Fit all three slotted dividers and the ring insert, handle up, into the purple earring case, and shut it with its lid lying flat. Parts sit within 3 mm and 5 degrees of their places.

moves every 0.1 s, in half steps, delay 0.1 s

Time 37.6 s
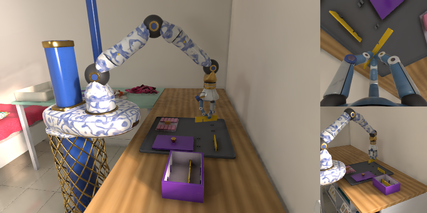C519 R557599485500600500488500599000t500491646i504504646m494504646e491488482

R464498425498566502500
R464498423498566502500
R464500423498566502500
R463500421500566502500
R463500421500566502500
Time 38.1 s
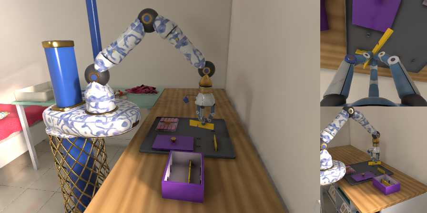C519 R547598464500600500551500586000t500491646i504504646m494504646e487483478

R461500420498566502500
R461500420498566502500
R461500418498568502500e498498484
R461500418498566502500e500500484
R461500418500566502500e500502478
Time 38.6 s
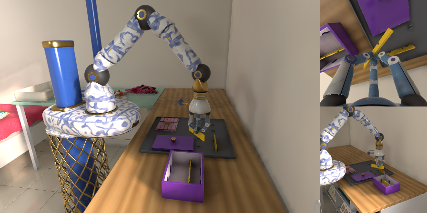C519 R536598441499600500593501538000t500491646i504504646m494504646e485481472

R461500416498566500500
R461500416498566500500
R461500420498566502500
R463502421498566502500
R466504425498566500500
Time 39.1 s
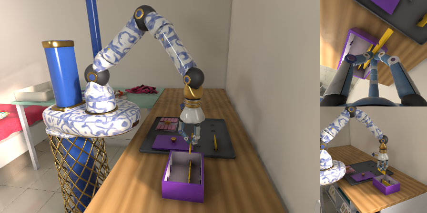C519 R524598418498600500596502474000t500491646i504504646m494504646e485482464

R467504433498566500500
R469506439498566500500
R474508444498566500500e514524482
R479508452498562500500e515524486
R482508462498558500500e513522487
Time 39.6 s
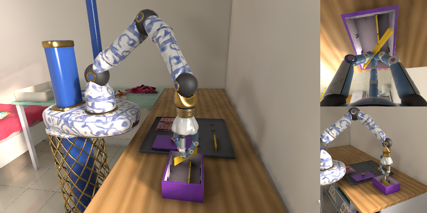C519 R515600400498600500561501421000t500491646i504504646m494504646e487488457

R485508471500550500500e511518489
R489508477498538500500e509516493
R492506485498526500500
R495502494500516500500
R498500498
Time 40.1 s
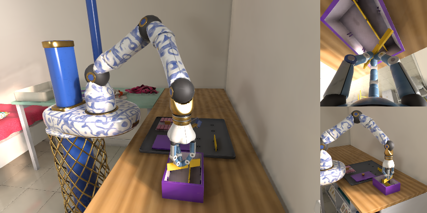C519 R512602392498600500522500403000t500491646i504504646m494504646e490492455

hold
hold
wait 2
R502508498
R502518496498498500500
R502526498498500500500
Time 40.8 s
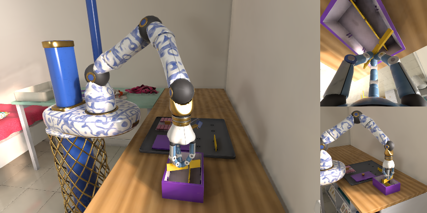C519 R511603392498600500520500402000t500491646i504504646m494504646e490493454

R500528502500504500500
R498522502500514498500
R498512502500526498500
R498508502500530500500
R500510504500532500500
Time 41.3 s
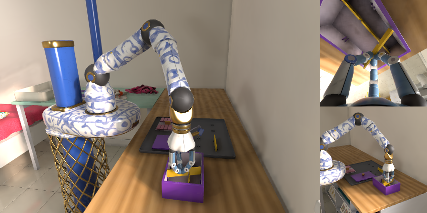C519 R511609392498600499509499400000t500491646i504504646m494504646e492496453

R500508504500528500500
R498506502500522500500
R498504502500514500500
R500502500500508500500
R500500500
